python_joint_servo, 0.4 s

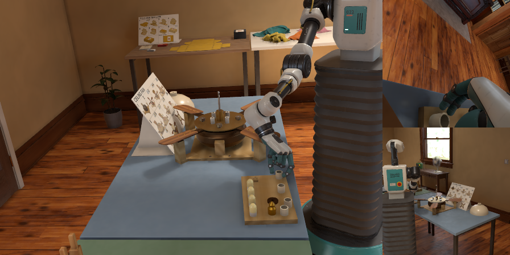R joints 50 -5 34 35 -70 -100, 616 -78 801, 26 0 -97, 0 100 0, 35, tips 15 22 125, 24 72 125, 6 71 125, -10 40 66, -21 39 60. Torso joints 400. Base. Camera 1783 494 1524, -72 -59 -38, -60 79 -9
arm.servo_j([0.871, -0.083, 0.585, 0.617, -1.218, -1.754])
arm.gripper.move(0.035)
arm.move_thumb(0.015, 0.022, 0.125)
arm.move_index(0.024, 0.072, 0.125)
arm.move_middle(0.006, 0.071, 0.125)
arm.move_ring(-0.010, 0.040, 0.066)
arm.move_little(-0.021, 0.039, 0.060)
torso.move(0.400)
base.move(0.000, 0.000, 0.000)

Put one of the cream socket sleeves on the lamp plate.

arm.servo_j([0.867, -0.082, 0.590, 0.617, -1.219, -1.754])
arm.gripper.move(0.020)
arm.move_thumb(0.015, 0.032, 0.125)
arm.move_index(0.024, 0.063, 0.125)
arm.move_middle(0.006, 0.062, 0.125)
